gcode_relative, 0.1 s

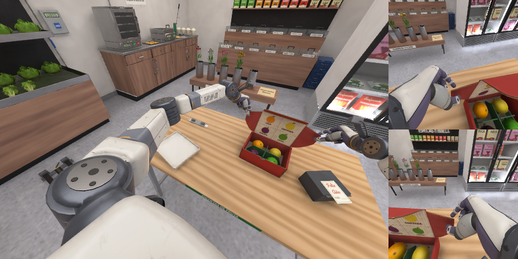R 810 -77 204, 20 59 -79, 98 -12 15, 12, tips 15 27 124, 15 64 126, 7 44 74, -10 40 66, -21 39 59. L 773 243 202, 8 -57 -82, -97 -22 6, 12, tips 15 -27 124, 15 -64 126, 7 -44 74, -10 -40 66, -21 -39 59. Base. Head 43 42. Camera 111 57 631, 54 50 -67, 68 -73 0

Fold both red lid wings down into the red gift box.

T1 G91 G1 X-0.2 Y0.3 Z-0.4 A0.0 B0.0 C0.0 S6.1
T1 M100 (thumb) 0.0 0.9 0.0
T1 M100 (index) 0.0 -1.4 0.0
T2 G91 G1 X0.0 Y0.0 Z0.0 A0.0 B0.0 C0.0 S6.1
T2 M100 (thumb) 0.0 -1.2 0.0
T2 M100 (index) 0.0 1.4 0.0
